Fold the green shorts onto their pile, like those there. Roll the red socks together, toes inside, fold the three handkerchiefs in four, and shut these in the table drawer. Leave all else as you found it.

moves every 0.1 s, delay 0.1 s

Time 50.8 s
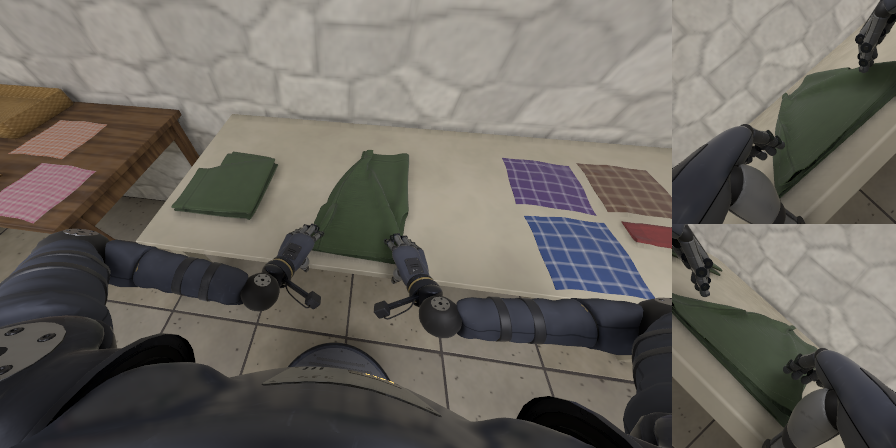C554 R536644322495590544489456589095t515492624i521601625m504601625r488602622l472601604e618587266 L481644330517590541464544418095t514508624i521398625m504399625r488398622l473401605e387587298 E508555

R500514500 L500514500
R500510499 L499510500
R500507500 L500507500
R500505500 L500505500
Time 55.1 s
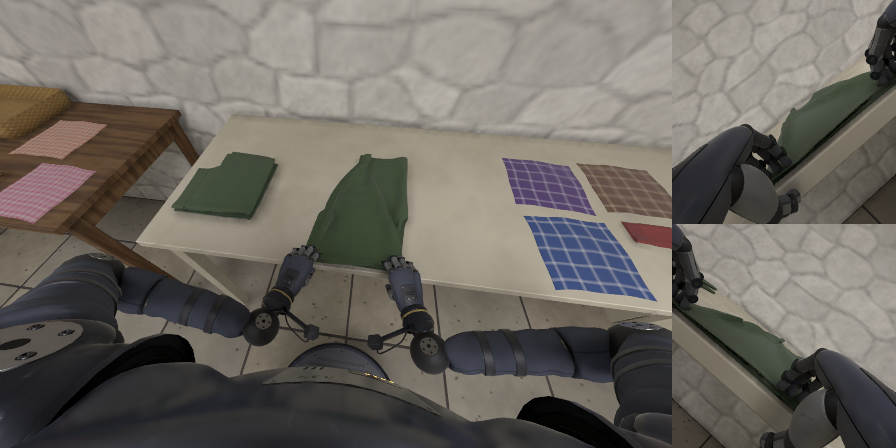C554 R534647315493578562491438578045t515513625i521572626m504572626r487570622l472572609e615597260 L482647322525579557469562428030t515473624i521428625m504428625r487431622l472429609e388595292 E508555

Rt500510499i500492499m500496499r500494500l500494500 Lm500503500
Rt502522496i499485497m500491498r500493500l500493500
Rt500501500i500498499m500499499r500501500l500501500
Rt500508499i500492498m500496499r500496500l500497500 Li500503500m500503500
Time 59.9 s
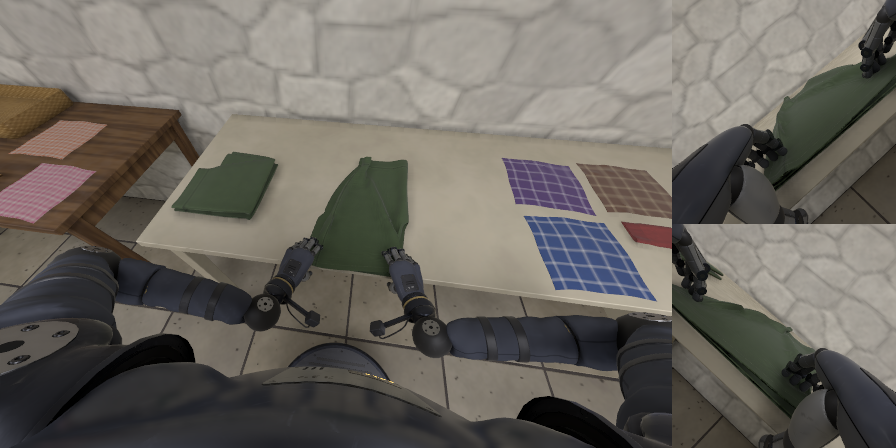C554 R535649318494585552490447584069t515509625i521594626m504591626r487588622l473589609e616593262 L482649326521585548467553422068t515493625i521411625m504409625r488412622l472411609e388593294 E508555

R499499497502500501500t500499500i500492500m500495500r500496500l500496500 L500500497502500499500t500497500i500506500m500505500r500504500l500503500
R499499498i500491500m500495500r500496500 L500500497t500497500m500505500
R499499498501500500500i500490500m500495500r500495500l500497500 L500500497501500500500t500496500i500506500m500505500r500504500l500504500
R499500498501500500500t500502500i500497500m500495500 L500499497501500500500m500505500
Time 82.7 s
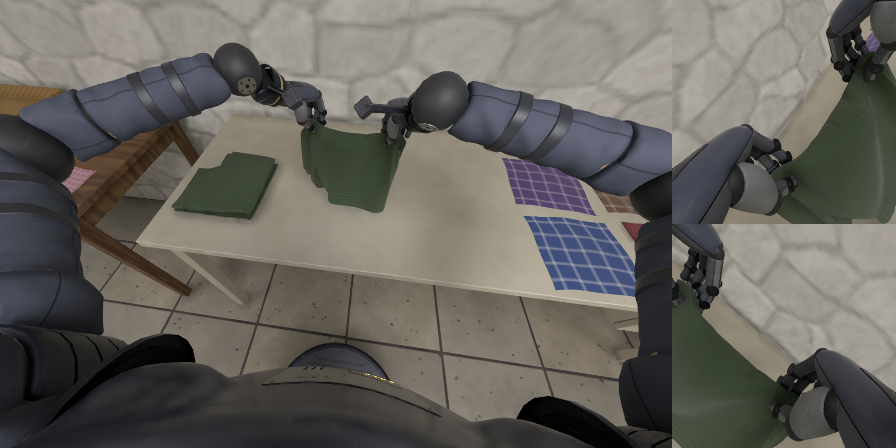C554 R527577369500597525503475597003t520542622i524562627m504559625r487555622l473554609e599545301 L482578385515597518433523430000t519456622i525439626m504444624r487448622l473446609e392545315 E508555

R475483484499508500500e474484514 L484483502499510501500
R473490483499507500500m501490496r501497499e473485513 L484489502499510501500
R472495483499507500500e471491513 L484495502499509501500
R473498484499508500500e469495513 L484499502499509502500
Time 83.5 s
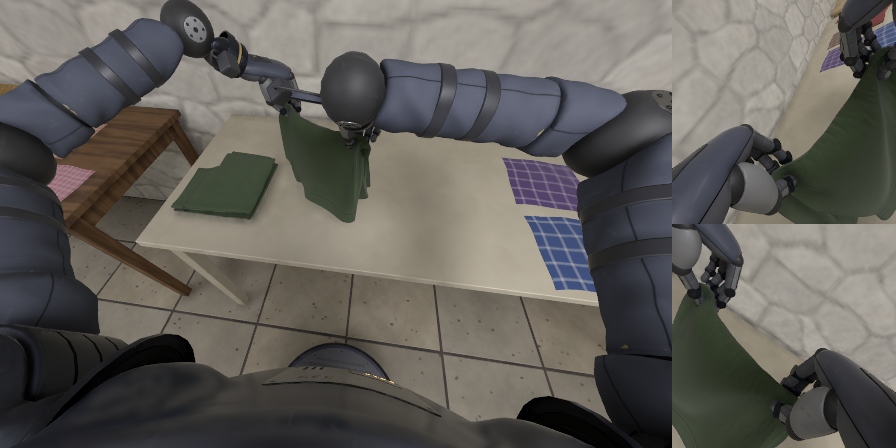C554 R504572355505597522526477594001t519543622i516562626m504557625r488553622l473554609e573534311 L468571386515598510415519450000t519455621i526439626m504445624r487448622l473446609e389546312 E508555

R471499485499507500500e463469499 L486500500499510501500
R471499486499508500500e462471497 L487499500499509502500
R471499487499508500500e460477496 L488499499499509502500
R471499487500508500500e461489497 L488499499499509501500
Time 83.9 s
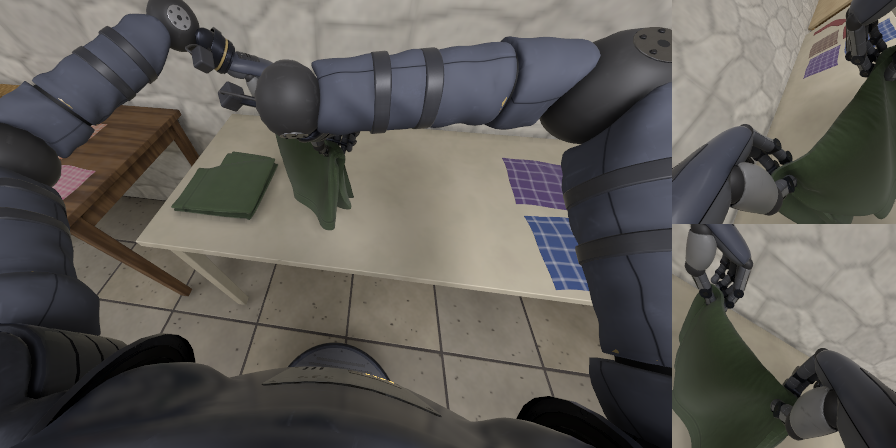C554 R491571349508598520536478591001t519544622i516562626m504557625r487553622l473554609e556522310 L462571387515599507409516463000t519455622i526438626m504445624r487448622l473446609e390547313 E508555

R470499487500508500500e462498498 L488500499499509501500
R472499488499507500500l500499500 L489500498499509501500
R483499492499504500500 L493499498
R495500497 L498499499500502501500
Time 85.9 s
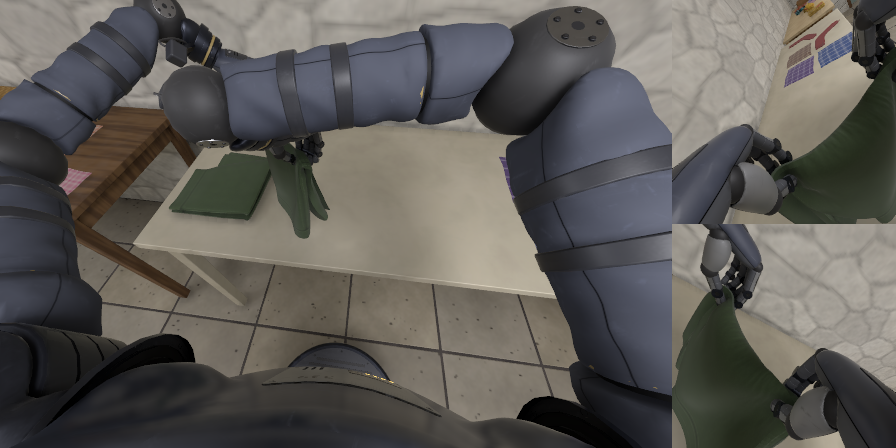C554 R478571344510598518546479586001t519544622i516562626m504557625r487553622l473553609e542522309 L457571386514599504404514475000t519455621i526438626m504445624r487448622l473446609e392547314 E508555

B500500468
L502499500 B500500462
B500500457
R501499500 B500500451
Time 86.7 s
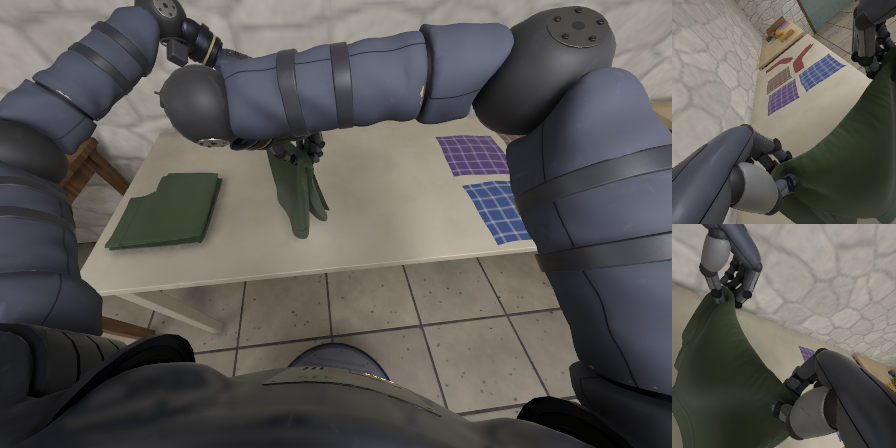C554 R479571344510598518547479586001t519544622i516562626m504557625r487553622l473553609e545522308 L457571386514599504404514475000t519455621i526438626m504445624r487448622l473446609e394547317 E508555

L501499499 B500500429
B500500426
B500500422
L501499499 B500500420
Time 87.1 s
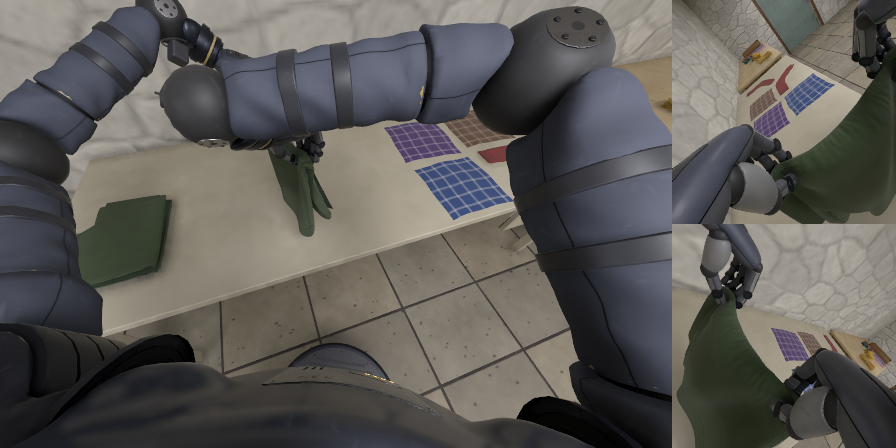C554 R479571344510598518547479586001t519544622i516562626m504557625r487553622l473553609e545522308 L457571386514599503404514475000t519455621i526438626m504445624r487448622l473446609e395547317 E508555

R501499499 B500500418
B500500417
B500500415
B500500415
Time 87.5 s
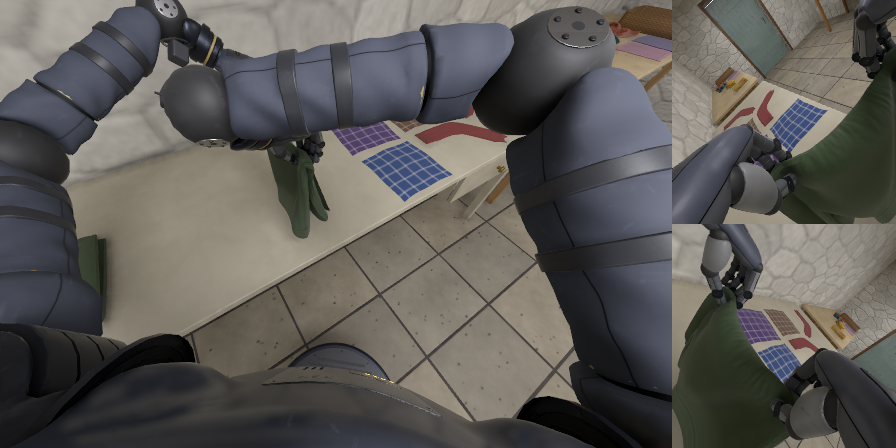C554 R479571344510598518547479586000t519544622i516561626m504557625r487553622l473553609e545522308 L457571386514599503404514475000t519455621i526438626m504445624r487448622l473446609e395547318 E508555

B500500415
B500500415
B500500416
Rr500499500 B500500418
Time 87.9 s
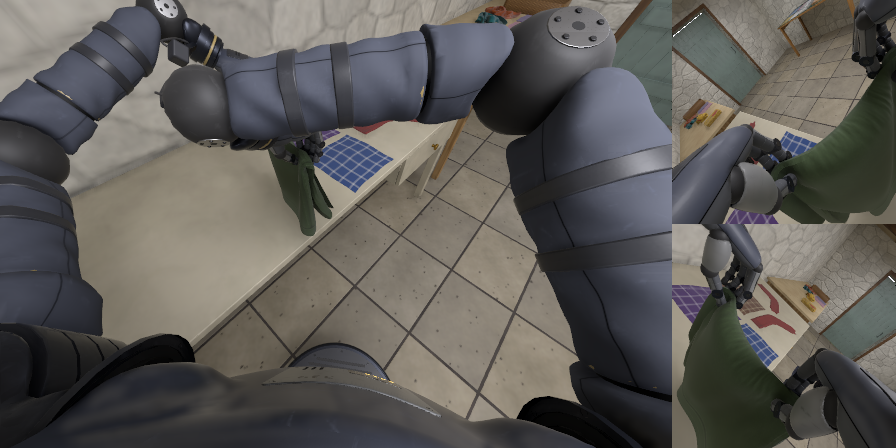C554 R479571344510598518547479586000t519544622i516561626m504557625r487553622l473553609e545522308 L457571386514599503404514475000t519455621i526438626m504445624r487448622l473446609e395547317 E508555

B500500420
B500500422
B500500425
B500500429
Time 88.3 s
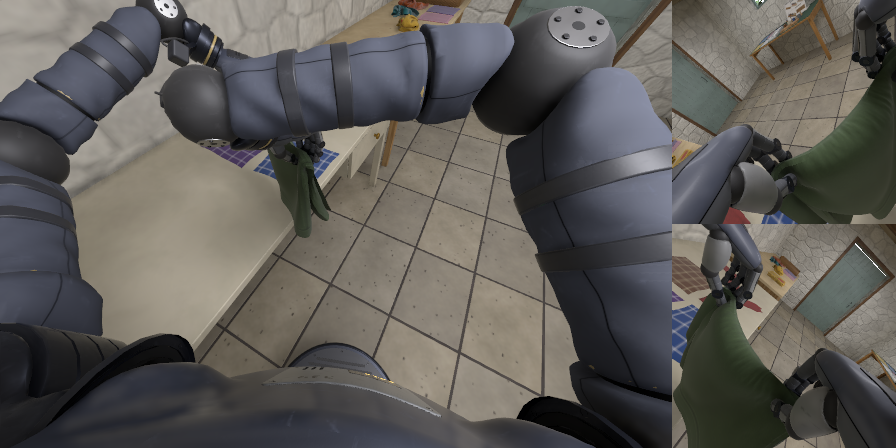C554 R479571344510598518547479586000t519544622i516561626m504557625r487552622l473553609e545522308 L457571386514599503404514475000t519455621i526438626m504445624r487448622l473446609e394547317 E508555

B500500432
B500500436
B500500441
B500500447
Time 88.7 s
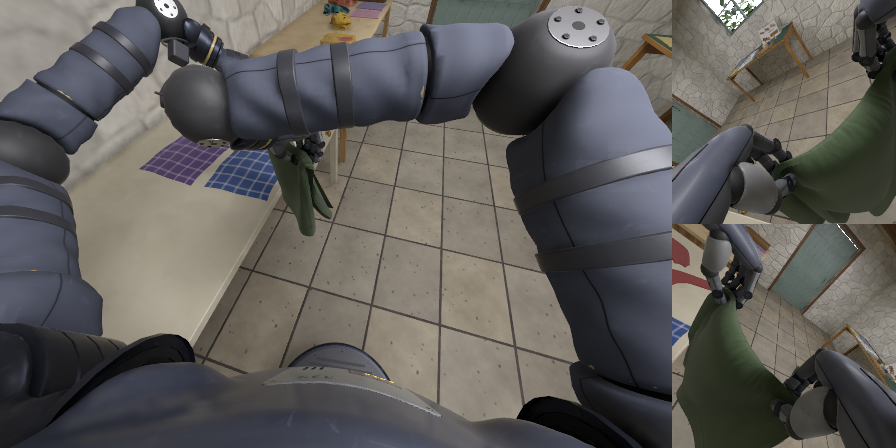C554 R479571344510598518547479586000t519544622i516561626m504557625r487552622l473553609e544522308 L457571386514599503404514475000t519455621i526438626m504445624r487448622l473446609e394547316 E508555

L499499499 B500500452
R499499499 B500500457
B500500462
B500500468
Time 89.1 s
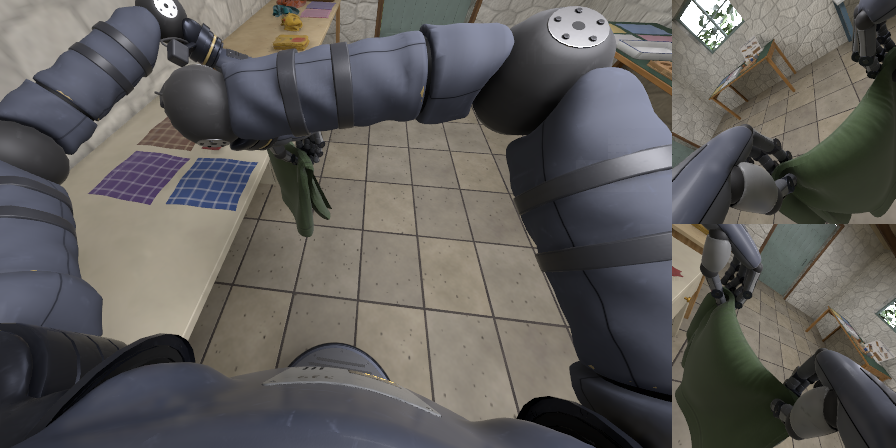C554 R479571344510598518547479586000t519544622i516561626m504557625r487553622l473553609e543522309 L457571386514599504404514475000t519455621i526438626m504445624r487448622l473446609e393547316 E508555

L499499499 B500500474
B500500481
R499499499 B500500487
R498499499 L498500499 B500500494
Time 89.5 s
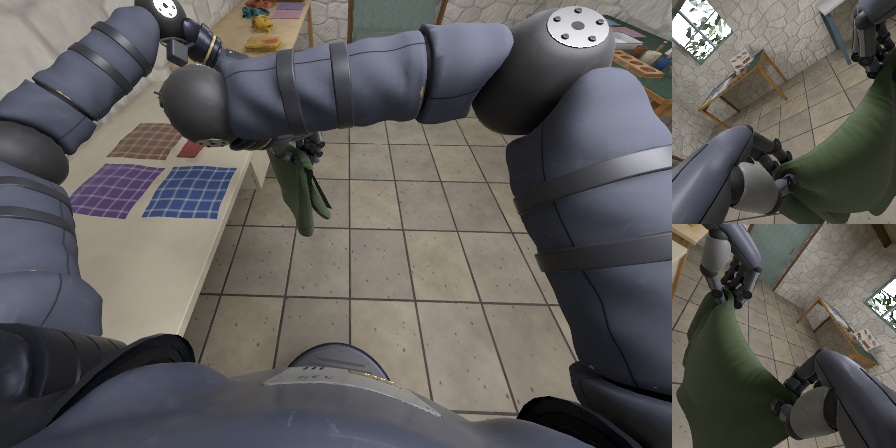C554 R479571344510598518547479586000t519544622i516561626m504557625r487553622l473553609e542522309 L457571386513599504404514475000t519455621i526438626m504445624r487448622l473446609e392547315 E508555

B498500498
B494500500
B487500501
L501498498 B480500501
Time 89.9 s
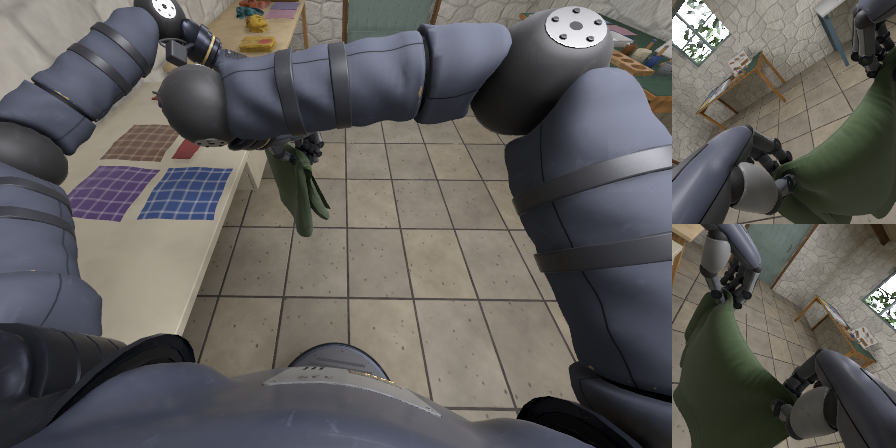C554 R478571344510598518547479586000t519544622i516561626m504557625r487553622l473553609e542522308 L457572386514599503404514475000t519455621i526438626m504445624r487448622l473446609e391547312 E508555

B473500500
B467500500
B461500500
B456500500
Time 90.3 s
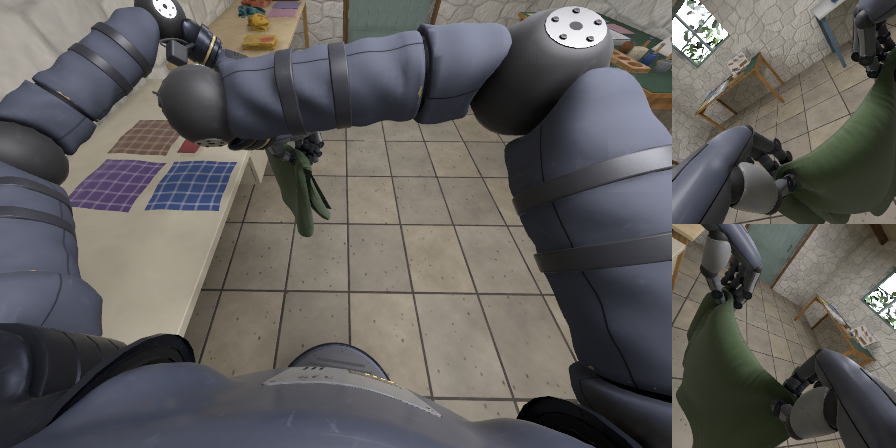C554 R478571344510598518547479586000t519544622i516561626m504557625r487553622l473553609e541522307 L457572386514599503404514475000t519455621i526438626m504445624r487448622l473446609e391547312 E508555

R500499498 B451500500
B446500500
B442500500
B438500499
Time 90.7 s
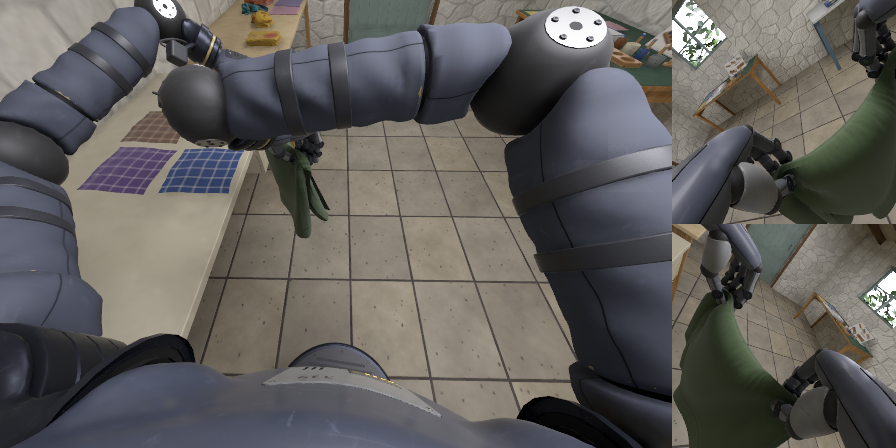C554 R478571344510598518547479586000t519544622i516561626m504557625r487553622l473553609e541522306 L457572386514599503404514475000t519455621i526438626m504445624r487448622l473446609e391547310 E508555

B435500499
B432500500
B430500500
B428500500
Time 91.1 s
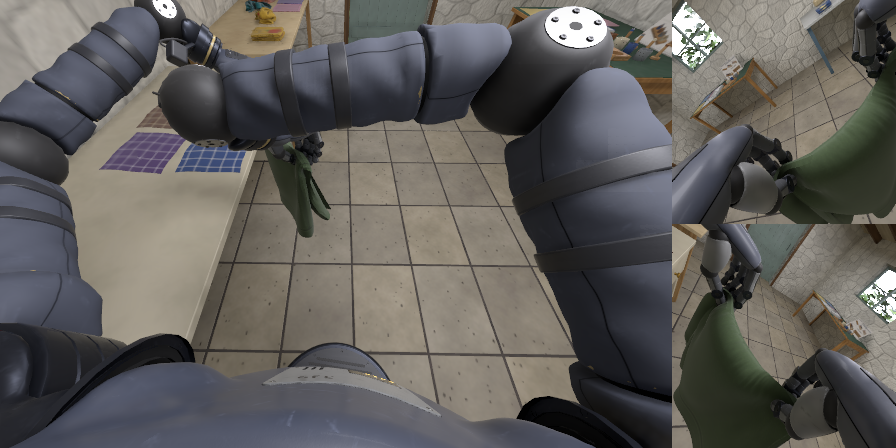C554 R478571344510598518547479586000t519544622i516561626m504557625r487553622l473553609e541522305 L457571386514599503404514475000t519455621i526438626m504445624r487448622l473446609e391547310 E508555

B427500500
B427500500
B428500500
B429500500
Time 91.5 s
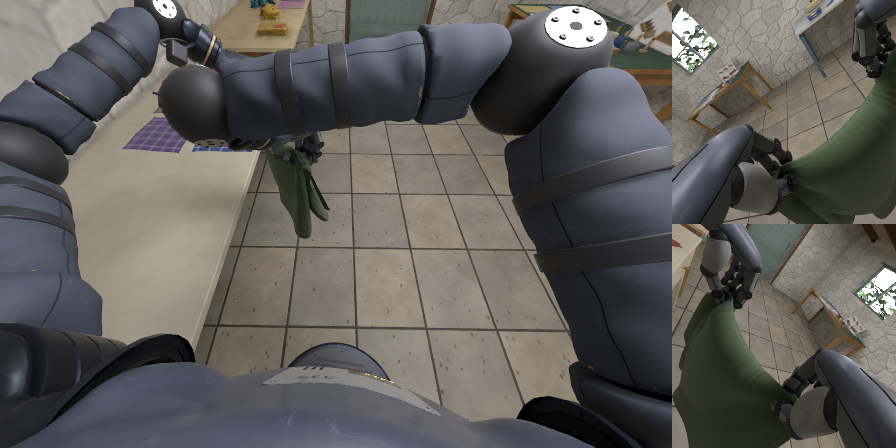C554 R478571344510598518547479586000t519544622i516561626m504557625r487553622l473553609e541522306 L457571386514599504404514475000t519455621i526438626m504445624r487448622l473446609e391547310 E508555

B431500500
B433500499
B435500499
B438500500
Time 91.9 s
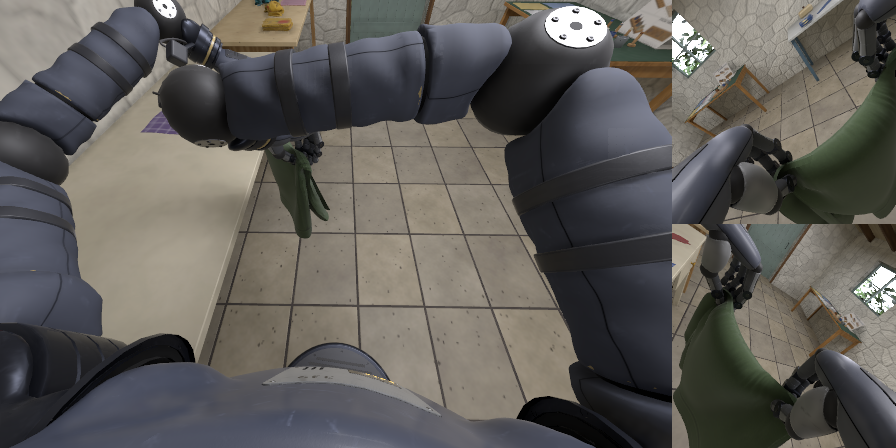C554 R478571344510598518547479586000t519544622i516561626m504557625r487553622l473553609e541522306 L457571386514599504404514475000t519455621i526438626m504445624r487448622l473446609e391547311 E508555

B443500500
B448500500
B452500500
B457500500
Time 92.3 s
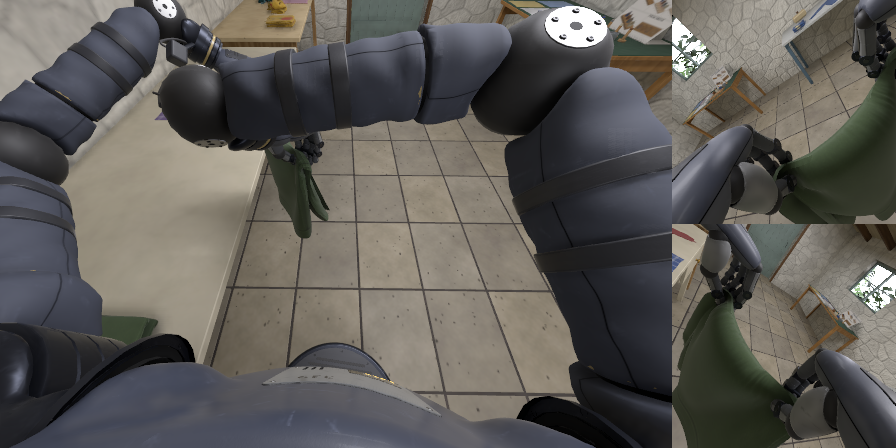C554 R478571344510598518547479586000t519544622i516561626m504557625r487553622l473553609e541522307 L457571386514599504404514475000t519455621i526438626m504445624r487448622l473446609e391547312 E508555

B463500500
B469500500
B475500500
B481500500
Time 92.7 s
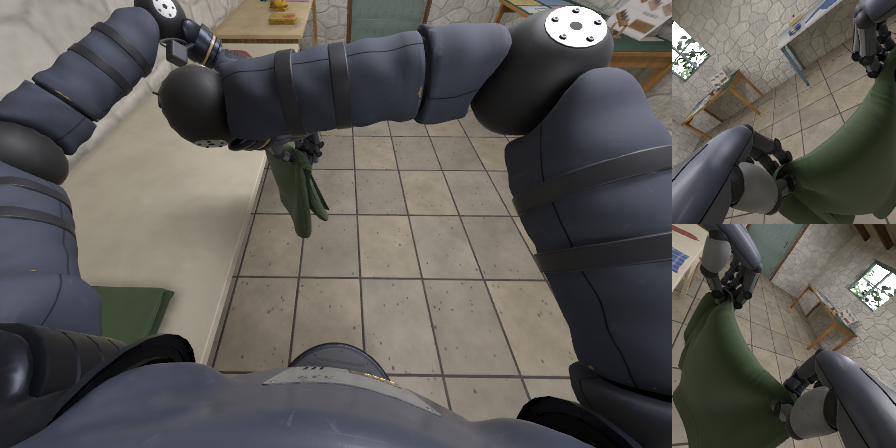C554 R478571344510598518547479586000t519544622i516561626m504557625r487553622l473553609e542522309 L457571386514599504404514475000t519455621i526438626m504445624r487448622l473446609e391547314 E508555

B488500500
B494500500
B499500503
B500500510
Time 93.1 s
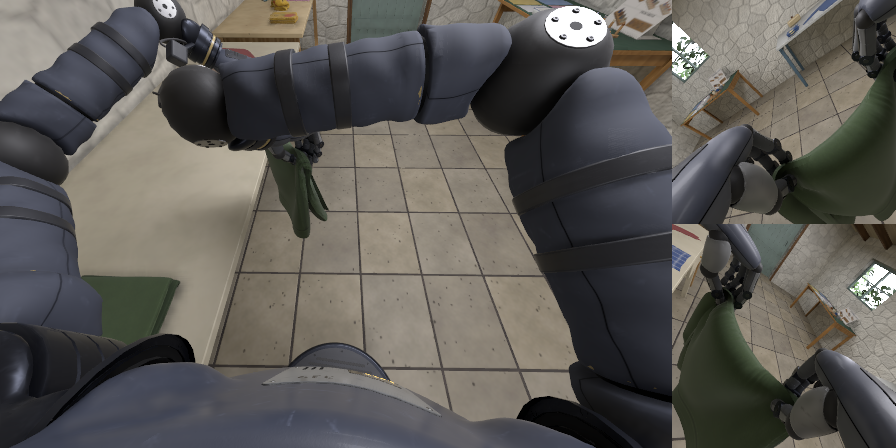C554 R478571344510598518547479586000t519544622i516561626m504557625r487553622l473553609e542522310 L457571386514599504404514475000t519455621i526438626m504445624r487448622l473446609e391547314 E508555

B500500520
L498499499 B500500530
L497498498 B500500539
R498499499 B500500546
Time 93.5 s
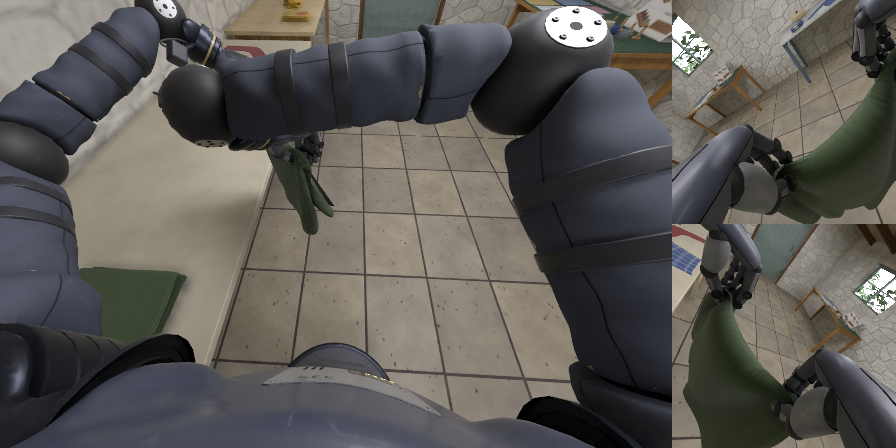C554 R478571344510598518547479586000t519544622i516561626m504557625r487553622l473553609e541522309 L457571386513599503404514475000t519455621i526438626m504445624r487448622l473446609e391547314 E508555

R499500499500499500500 L499499499 B500500553
B500500560
R500499499 L499499499500499500500 B500500566
B500500570
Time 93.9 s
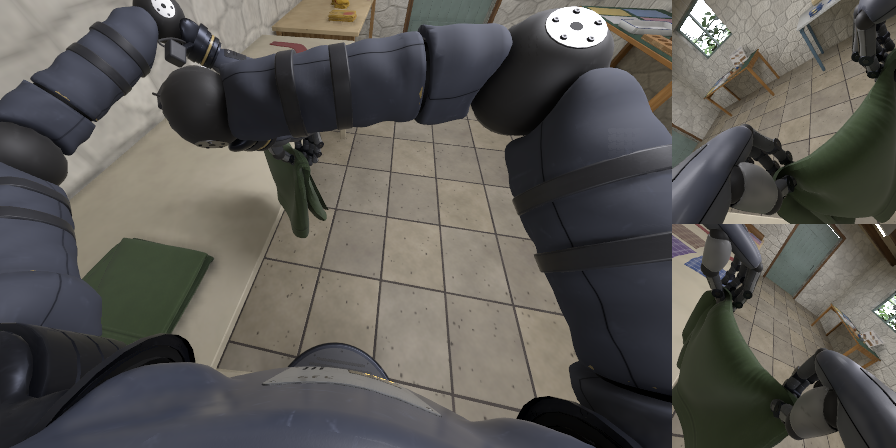C554 R478571343510598518546479586000t519544622i516561626m504557625r487552622l473553609e539522310 L456571386513599503404514475000t519455621i526439626m504445624r487448622l473446609e388547311 E508555

R499499499 B500500574
B500500578
R500499499 B500500580
B500500581
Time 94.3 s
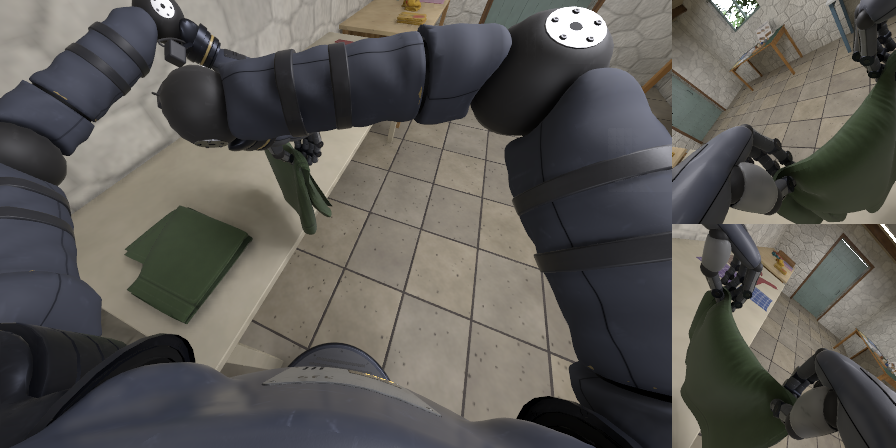C554 R478571344510598518546479586000t520544622i516561626m504557625r487552622l473553609e539522310 L456571386514599504404514474000t519455621i526439626m504445624r487448622l473446609e388547310 E508555

B500500582
R500499499 B500500581
B500500579
B500500576
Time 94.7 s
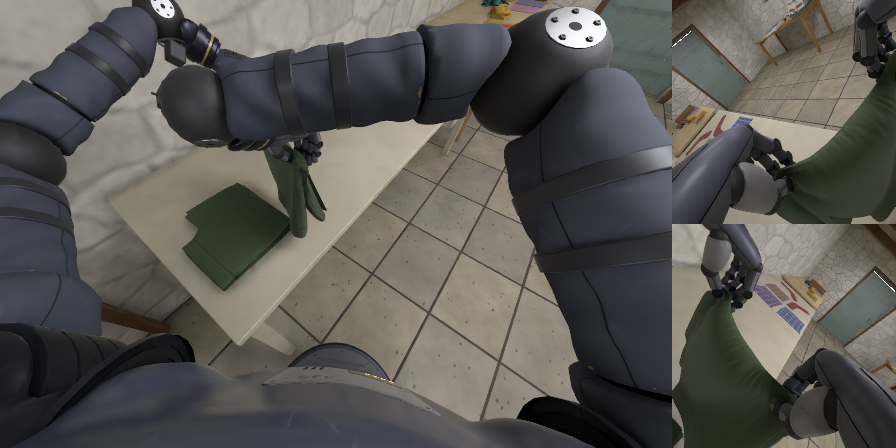C554 R478571344510598518546479586000t520544622i516561626m504556624r487552622l473553609e539522310 L456571386514599504404514474000t518455621i526439626m504445624r487448622l473446609e388547311 E508555

B500500572
B500500567
B500500561
B500500555
